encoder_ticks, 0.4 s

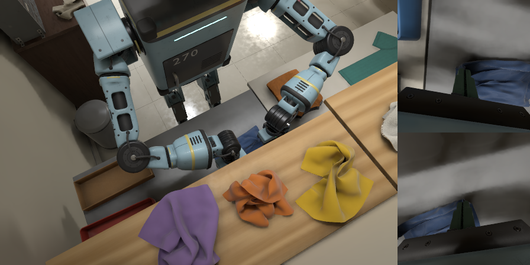R joints 76 21 -95 95 45 -75 82, 461 -58 64, 32 0 -95, 0 -100 0, 2. L joints 78 34 -98 102 60 -72 74, 418 142 53, 9 0 -100, -1 -100 0, 2. Torso joints 498. Base. Camera 610 -234 1045, -35 13 -93, 47 88 -6
2908,2289,969,3134,2557,1189,2984,2,2940,2433,929,3205,2728,1226,2888,2,498,0,0,2048

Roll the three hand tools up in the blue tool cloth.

2908,2300,967,3186,2541,1157,3015,3,2939,2449,927,3253,2700,1216,2923,3,498,0,0,2048
